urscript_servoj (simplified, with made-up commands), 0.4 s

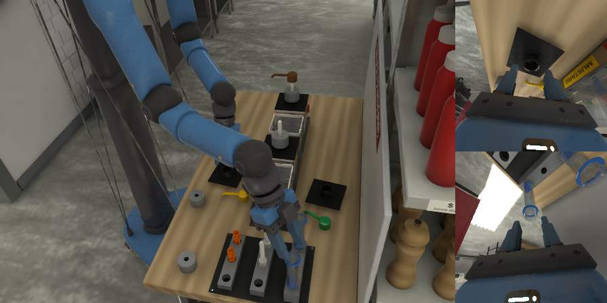R joints 33 24 75 1 -74 -3, 583 -534 202, 37 -22 -91, 50 86 0, 42. L joints -51 3 81 11 -67 -34, 317 -145 65, 4 -34 -94, 99 13 0, 53. Torso joints 826. Base. Camera 656 -1042 920, -26 71 -65, 96 26 -10
right: servoj([0.5707, 0.4190, 1.3022, 0.0172, -1.2832, -0.0464])
right: rq_move(142)
left: servoj([-0.8978, 0.0448, 1.4093, 0.1949, -1.1609, -0.5939])
left: rq_move(110)
set_torso([0.826])
set_base([0.000, 0.000, 0.0000])

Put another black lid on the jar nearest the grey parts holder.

left: servoj([-0.9005, 0.0503, 1.3859, 0.1947, -1.1431, -0.5947])
